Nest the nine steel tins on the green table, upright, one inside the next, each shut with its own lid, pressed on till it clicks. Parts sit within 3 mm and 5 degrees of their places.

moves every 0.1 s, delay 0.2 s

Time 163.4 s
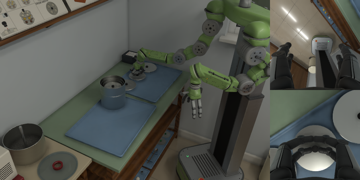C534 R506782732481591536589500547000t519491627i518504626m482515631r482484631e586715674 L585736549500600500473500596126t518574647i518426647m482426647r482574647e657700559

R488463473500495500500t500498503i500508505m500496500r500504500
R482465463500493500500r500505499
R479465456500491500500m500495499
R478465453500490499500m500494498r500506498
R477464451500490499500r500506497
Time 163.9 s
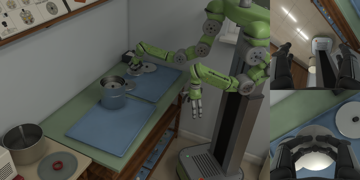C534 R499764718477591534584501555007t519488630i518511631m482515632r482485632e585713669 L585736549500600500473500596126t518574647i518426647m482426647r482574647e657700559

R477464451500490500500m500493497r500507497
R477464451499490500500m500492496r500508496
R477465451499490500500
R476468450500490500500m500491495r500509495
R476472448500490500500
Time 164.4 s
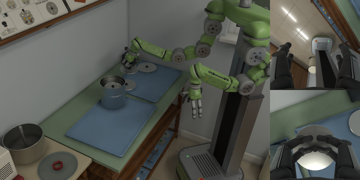C534 R486745692471591529572500570007t519488630i518512631m482515633r482485632e577705661 L585736549500600500473500596126t518574647i518426647m482426647r482574647e657700559

R475477446499489500500m500490494r500510494
R475483445499489500500
R475487444500489500500m500489494r500511494
R475489445500489501500m500488493r500512493
R478491451499489501500
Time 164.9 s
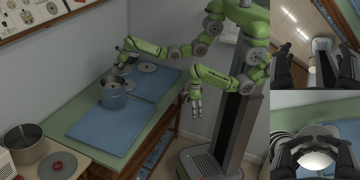C534 R471733663467591523557500582007t519488630i518512631m482515632r482485632e565695650 L585736549500600500473500596126t518574647i518426647m482426647r482574647e657700559

R482495458499491501500m500487492r500513493
R486503468499493501500r500513492
R490510477499495501500m500486491r500514492
R495512487500497501500r500514491
R499510494m500485490r500515491
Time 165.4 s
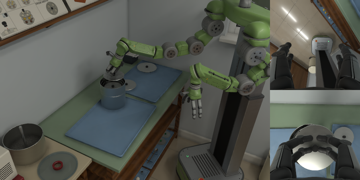C534 R460732639463591517542500591007t519488630i518512631m482515632r482485632e558687641 L585736549500600500473500596126t518574647i518426647m482426647r482574647e657700559

R501506499
Rm500484490r500516490
Rm500484489
Rm500483489r500517489
hold
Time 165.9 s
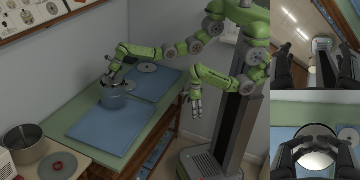C534 R459736637462591517541500591007t519488630i518512631m482515632r482485632e558688640 L585736549500600500473500596126t518574647i518426647m482426647r482574647e657700559

R501499500m500482488r500518488
R501502500
R502507499m500481487r500519487
R503513499
R502518499m500480487r500520486
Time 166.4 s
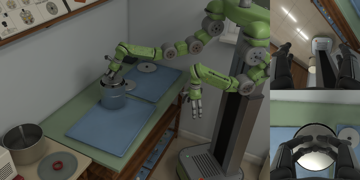C534 R459737637462591517541500591007t519488630i518512631m482515632r482485632e558689640 L585736549500600500473500596126t518574647i518426647m482426647r482574647e657700559

R502519500m500480486
R501516500m500479486r500521485
R501512500
R502507500m500478485r500522484
R502505500
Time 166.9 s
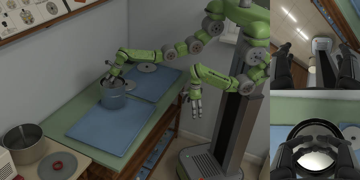C534 R459746636463591517541500591007t519488630i518512631m482515632r482485632e559691640 L585736549500600500473500596126t518574647i518426647m482426647r482574647e657700559

R501505500m500477484r500522484
R501506500r500523483
R501509500m500476484
R501511500499500499500m500476484r500524483
R501514501m500475484r500524483
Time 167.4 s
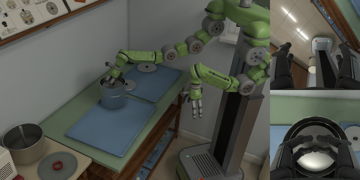C534 R459748636462591517541500591007t519488630i518512631m482516631r482485631e558692640 L585736549500600500473500596126t518574647i518426647m482426647r482574647e657700559

R501516501500500499500m500474484
R502518501m500473484r500525484
R502518500
Rm500472484r500526484
R502515500m500471484
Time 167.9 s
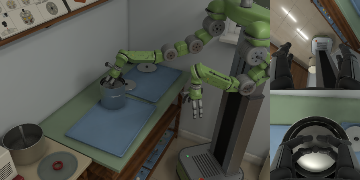C534 R459749636462591516540501592007t519488630i518512631m482517629r482485630e557691641 L586736549500600500473500596126t518574647i518426647m482426647r482574647e657700559

R502511500m500471485r500527484
R503506500r500528484
R503501500m500471485
R503499500
hold
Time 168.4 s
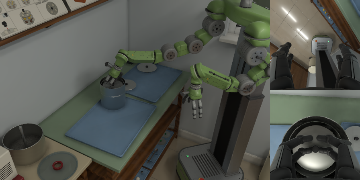C534 R459749636463592516540500592007t519488630i518512631m482516631r482485631e558691641 L585736549500600500473500596126t518574647i518426647m482426647r482574647e657700559

hold
R502499499
R501498499r500528480
R501498499m500472481r500528479
Rm500472480
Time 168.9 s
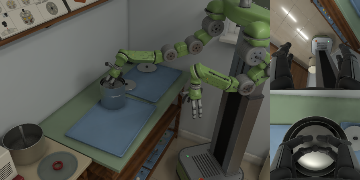C534 R459748636463591516540500591007t519488630i518512631m482515633r482485633e559691641 L585736549500600500473500596126t518574647i518426647m482426647r482574647e657700559

Rr500528478
Rm500472479r500528477
Rt500502500i500497500m500482489r500518488
R501499499t500504500i500495499m500492495r500508495
R501500499i500494500m500495497r500505497
Rt500504500i500495500m500496498r500504498
Rt500503500m500497498
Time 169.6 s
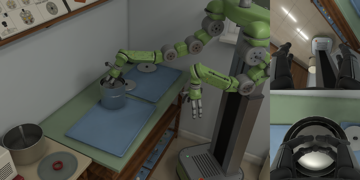C534 R459748636463591516540500591000t519492630i518507631m482516633r482486633e559692640 L585736549500600500473500596126t518574647i518426647m482426647r482574647e657700559

Rt500504500r500503498
Rt500500499i500496498m500494497r500506497
Rt500500498i500496497m500493496r500506496
hold
Rt500499499i500499498m500494497r500505497
Rt500494501i500507500m500499498r500499498
R502498500t500488501i500515500m500505498r500493498
R502498500500501500500t500486502i500517501m500506499r500491499
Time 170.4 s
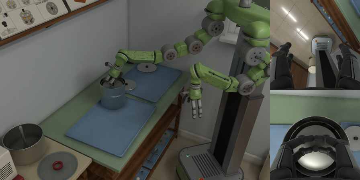C534 R459748636463591516540500591000t519490630i518506630m482516632r482486632e559692640 L585736549500600500473500596126t518574647i518426647m482426647r482574647e657700559

Rt500491501m500506500
Rt500496500i500506500
Rt500499499
hold
hold
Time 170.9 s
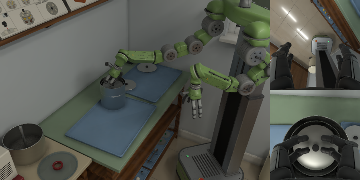C534 R459748636463591517541500591031t519477631i518523631m482523631r482477631e559691640 L585736549500600500473500596126t518574647i518426647m482426647r482574647e657700559

R501499501
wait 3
R502493500
R502485501
R503476504
R505472509500502500500
